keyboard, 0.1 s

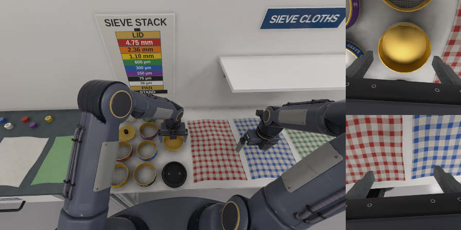R 346 618 321, 0 100 0, 100 0 3, 110. L 0 691 410, 1 100 0, 100 -1 2, 110. Base. Head -6 50. Camera 751, 0 77 64, 100 0 0

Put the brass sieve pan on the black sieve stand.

-
